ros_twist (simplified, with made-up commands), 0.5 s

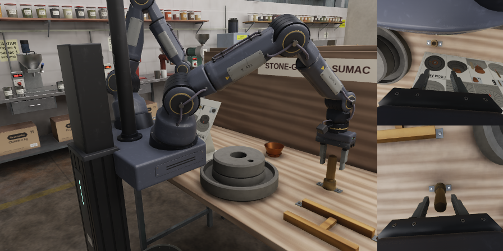R 494 -477 96, 0 0 -100, -1 100 0, 56. L 271 58 191, 0 0 -100, 0 100 0, 52. Base. Camera -425 -869 521, 58 76 -29, 79 -62 -4

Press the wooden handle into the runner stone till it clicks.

right_twist: {linear: {x: 0.000, y: -0.001, z: -0.003}, angular: {x: 0.00, y: -0.01, z: 0.00}}
right_gripper: {position: 0.016}
left_twist: {linear: {x: 0.000, y: 0.000, z: 0.000}, angular: {x: 0.00, y: 0.00, z: 0.00}}
left_gripper: {position: 0.052}
cmd_vel: {linear: {x: 0.000, y: 0.000}, angular: {z: 0.000}}
